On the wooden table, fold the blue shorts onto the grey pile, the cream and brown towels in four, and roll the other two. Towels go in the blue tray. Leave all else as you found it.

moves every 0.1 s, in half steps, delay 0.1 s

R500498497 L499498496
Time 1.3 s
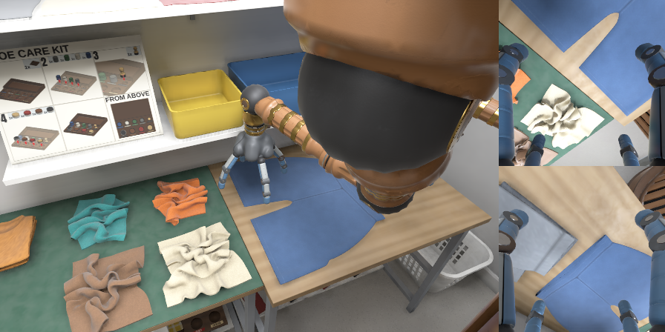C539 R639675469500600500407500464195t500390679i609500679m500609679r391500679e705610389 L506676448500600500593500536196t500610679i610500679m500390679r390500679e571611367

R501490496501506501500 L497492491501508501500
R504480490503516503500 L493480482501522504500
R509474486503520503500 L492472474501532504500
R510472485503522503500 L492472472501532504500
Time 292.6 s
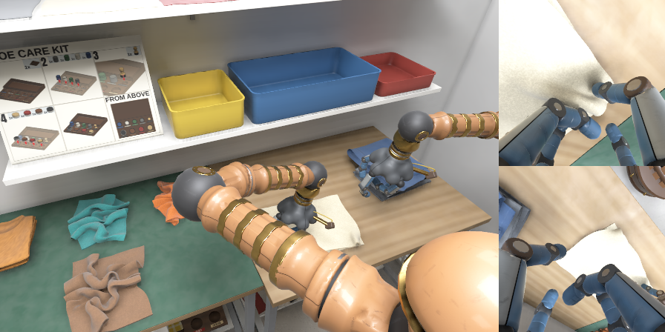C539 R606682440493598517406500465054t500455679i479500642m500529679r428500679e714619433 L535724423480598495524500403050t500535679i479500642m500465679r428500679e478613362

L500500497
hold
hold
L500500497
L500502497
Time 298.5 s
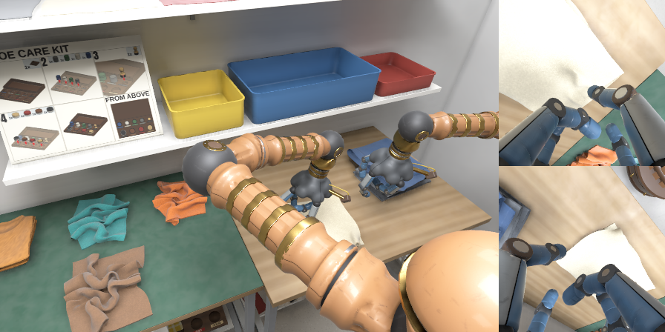C539 R606682440493598517406500465054t500455679i479500642m500529679r428500679e714618433 L545702431480598495524500403052t500524683i479500642m500452679r428500679e484601369

hold
Lt500497499
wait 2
Rt500498500m500493500r512500500
hold
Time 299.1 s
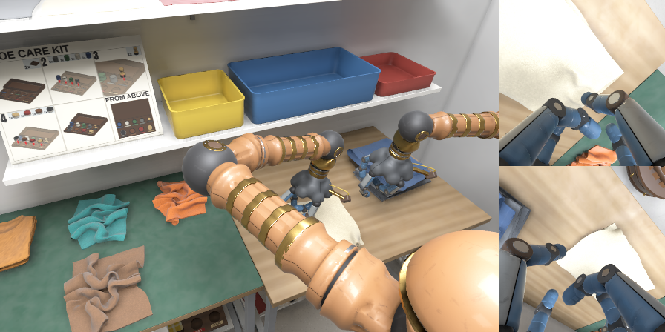C539 R606682440493598517406500465054t500455679i479500642m500529679r428500679e714618433 L545702431480598495524500403041t500512679i479500642m500452679r428500679e484601369

Rt500498500m500493500r512500500
Rm500493500r511500500
Rm500493500r511500500
Rm500493500r511500500
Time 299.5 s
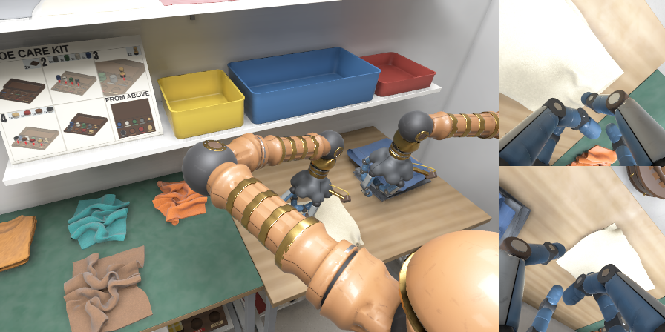C539 R606682440493598517406500465048t500453679i479500642m500521679r443500679e714618433 L545702431480598495524500403041t500512679i479500642m500452679r428500679e484601369

Rm500493499
hold
hold
hold
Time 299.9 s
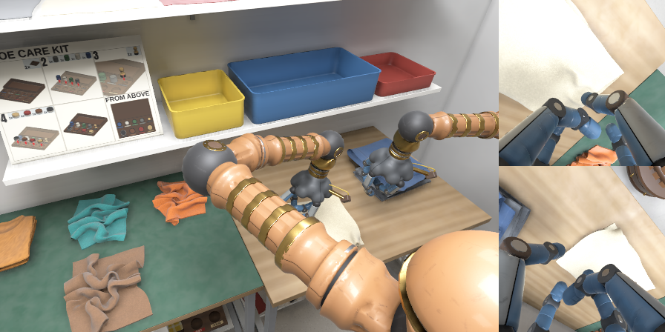C539 R606683440493598517406500465040t500453679i479500642m500513679r452500679e714618433 L545702431480598495524500403041t500512679i479500642m500452679r428500679e484601369

hold
hold
R497498497
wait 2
R500498497
hold
R500500497 L501498501500502500500
R503508492504502501500 L508498514500514500500e514496514
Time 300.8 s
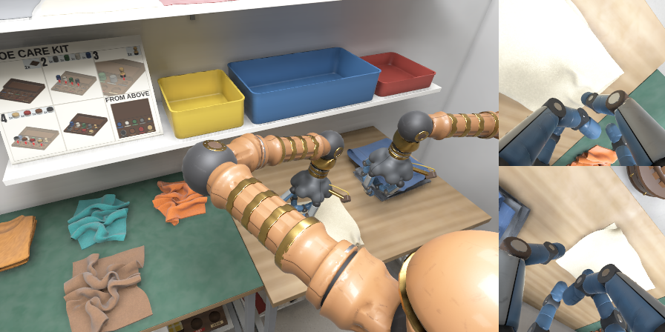C539 R605682440493598517406500465040t500453679i479500642m500513679r452500679e714618433 L545702431480598495524500403041t500512679i479500642m500452679r428500679e484601369

R504518487507504504500 L517500528500526500500
R504522484507504504500 L521500533500530500500
R506522483507504504500 L521500533500530500500
R504520484510504504500 L518496536501530499500
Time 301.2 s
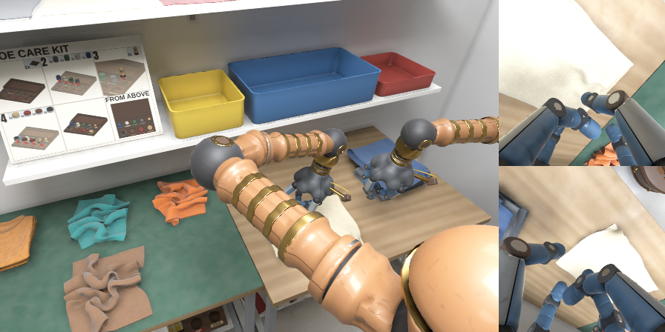C539 R606686438492598521406499467040t500453679i479500642m500513679r452500679e715620431 L548702436479598497507499400041t500512679i479500642m500452679r428500679e488601372

R503520483510504504500 L519498534501530499500
R503520483508504506500 L519498534501530499500e525498520
R506520483507504504500 L521498533501532499500
R506522483507504504500 L519498534501530499500
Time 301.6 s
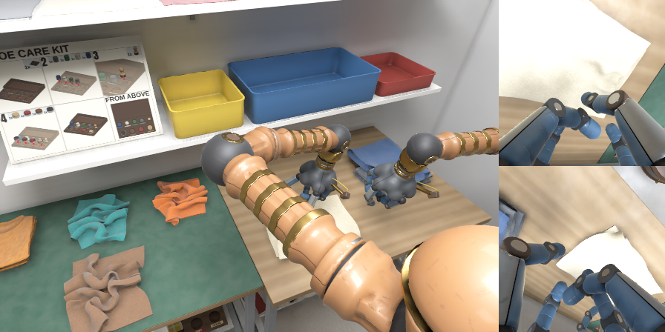C539 R607691435489595527405497470040t500453679i479500642m500513679r452500679e718625429 L552702445480598502484499401041t500512679i479500642m500452679r428500679e493601376

R503522483508504506500 L519498534500530500500
R504522484508504506500 L518498533501530499500
R504520484508504503500 L518498533501530499500
R504520484508504503500 L519498534501530499500e527502516
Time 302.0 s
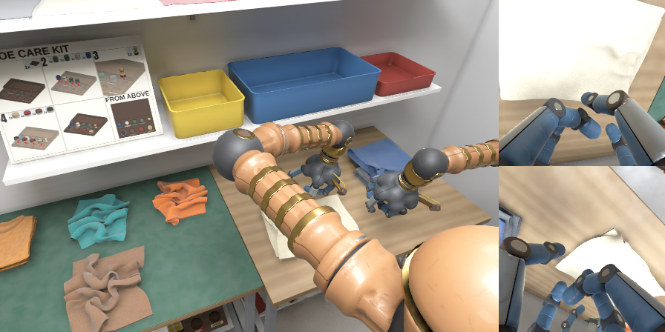C539 R608696433486593533404495473040t500453679i479500642m500513679r452500679e720630427 L557702453482598506461499408041t500512679i479500642m500452679r428500679e497602379

R502520484507504504500 L519500534501530499500
R493520487 L525506526501530501500
R485522490 L531514515500530503500
R479522493 L534516512501530501500
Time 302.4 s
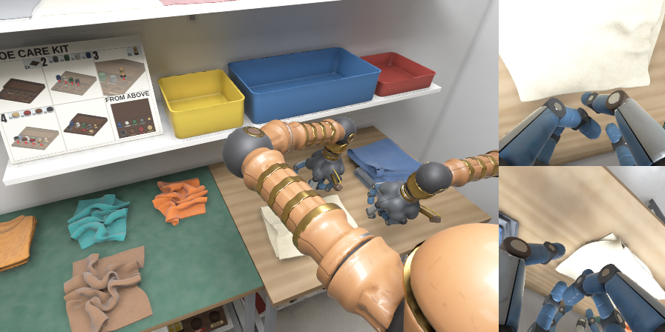C539 R608701430484591538403494475040t500453679i479500642m500513679r452500679e720634425 L562703461484598510440498420041t500512679i479500642m500452679r428500679e503602383

R477520491 L534516512500530500500
R477518491 L535516513499530501500e534512517
R479520493e477512508 L535516513500530503500e534510517
R480520491e477510505 L535516513500530503500e530514516
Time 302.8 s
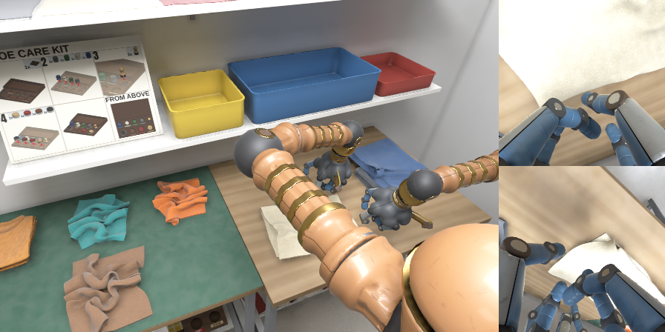C539 R604706429485591538403494475040t500453679i479500642m500513679r452500679e715638426 L570707465485598513423497436041t500512679i479500642m500452679r428500679e509605386

R480520491e479512504 L534516512500530503500e532516513
R477520491 L535516510499530501500e532516513
R477520494501500501500 L534516512500530500500e532514513
R479520493 L535516513500530500500e530518510
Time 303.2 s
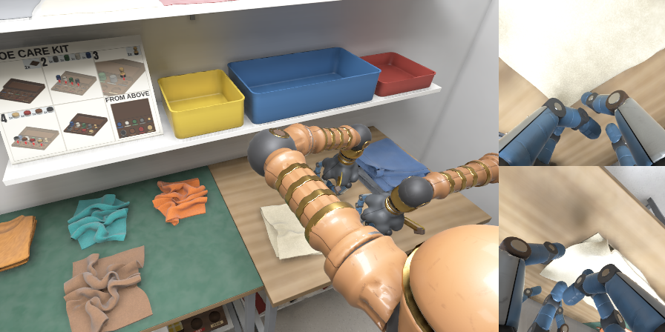C539 R599711428485591538403494475040t500453679i479500642m500513679r452500679e710641428 L578711468487598515410494456041t500512679i479500642m500452679r428500679e516608389

R482522493 L531518512500528503500e534520512
R489522494 L520520506501518501500
R496522496 L504520501
R499526496 L499526496
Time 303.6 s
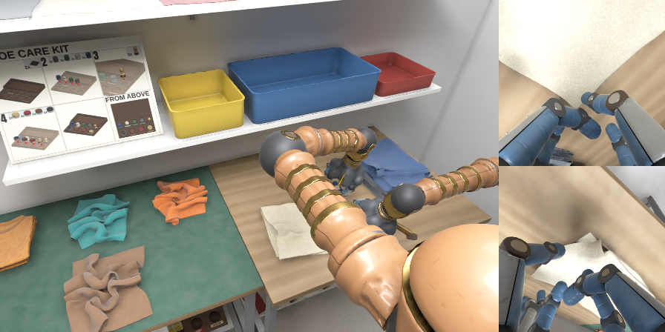C539 R596716427484591538403494475040t500453679i479500642m500513679r452500679e706644427 L585716471489598516403493475041t500512679i479500642m500452679r428500679e522610391

R499526499 L499526496
R500526497 L500526497
R500524497 L500524497
R500514497 L500512497
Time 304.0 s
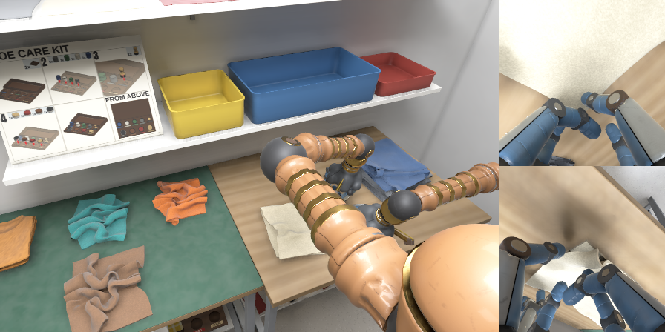C539 R596722427484591538403494475040t500453679i479500642m500513679r452500679e706647426 L584722471489598517403493475041t500512679i479500642m500452679r428500679e523615391

hold
hold
hold
R499498499
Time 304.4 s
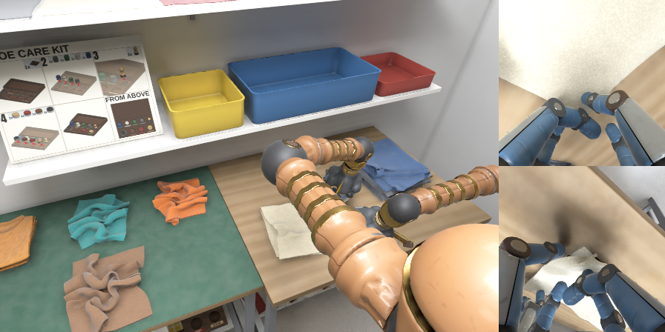C539 R596724427484591538403494475040t500453679i479500642m500513678r452500679e706648425 L585724471489598517403493475041t500512679i479500642m500452679r428500679e523616391

hold
R499498499
hold
R499498499
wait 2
R492500494 L496502496
R487502493 L493504496
R489502494
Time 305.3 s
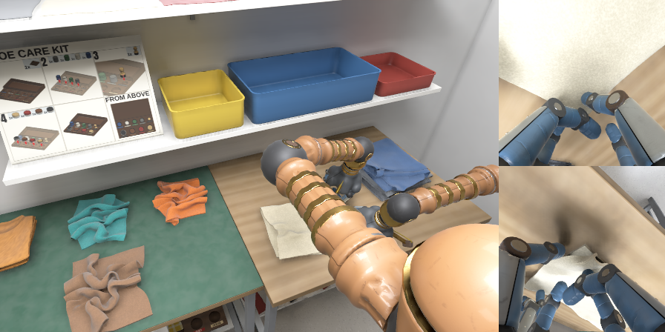C539 R595724427484591538403494475040t500453679i479500642m500513678r452500679e706648426 L584724471489598517403493475041t500512679i479500642m500452679r428500679e523616391

hold
hold
hold
hold
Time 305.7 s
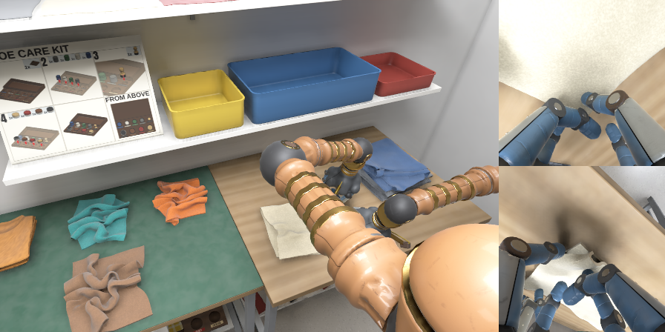C539 R594725426484591538403494475040t500453679i479500642m500512678r452500679e704649426 L584725471489598517403493475041t500512679i479500642m500452679r428500679e522616391

hold
R499500499 L499500499
hold
R500500497 L500500497
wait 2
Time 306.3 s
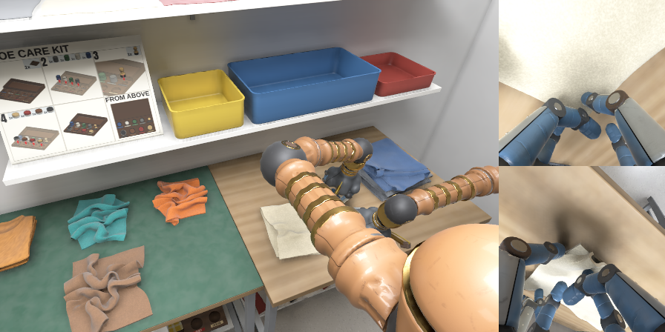C539 R594725426484591538403494475040t500453679i479500642m500512678r452500679e704649426 L584725471489598517403493475041t500512679i479500642m500452679r428500679e523617391

R499500499
R499502499 L499500496
hold
L499500499
hold
